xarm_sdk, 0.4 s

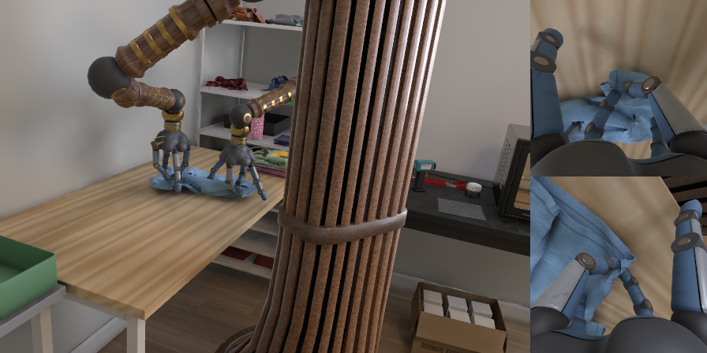R 416 46 820, 0 0 -100, -53 85 0, 0, tips 0 -10 176, 123 0 175, -1 9 175, -116 0 177. L 531 255 857, 0 0 -100, 18 98 0, 0, tips 0 11 177, 115 0 177, 0 -7 174, -116 0 177. Base. Camera -981 888 1427, 78 -54 -32, -54 -83 9
right.set_servo_cartesian([416.0, 45.6, 820.0, 179.8, -0.2, -148.0])
right.set_gripper_position(0)
right.move_thumb(0.0, -10.3, 175.7)
right.move_index(122.5, 0.0, 175.0)
right.move_middle(-0.6, 9.1, 175.5)
right.move_ring(-115.7, 0.1, 176.8)
left.set_servo_cartesian([530.9, 254.9, 856.6, -180.0, 0.3, 169.8])
left.set_gripper_position(0)
left.move_thumb(0.0, 11.4, 176.8)
left.move_index(115.4, 0.0, 177.0)
left.move_middle(0.0, -6.8, 174.0)
left.move_ring(-115.7, 0.0, 177.2)
base.move(0.0, 0.0, 0.0)

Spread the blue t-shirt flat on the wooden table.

right.set_servo_cartesian([411.8, 46.4, 829.0, 179.9, -0.3, -141.1])
right.move_thumb(0.0, 6.1, 164.7)
right.move_index(129.1, 0.0, 170.4)
right.move_middle(-0.4, -16.0, 157.4)
right.move_ring(-115.5, 0.1, 176.9)
left.set_servo_cartesian([554.9, 260.6, 883.2, -179.9, 0.2, 164.6])
left.move_thumb(0.0, -6.3, 165.2)
left.move_index(115.8, 0.0, 177.0)
left.move_middle(0.2, 16.0, 157.5)
left.move_ring(-115.7, 0.0, 177.1)
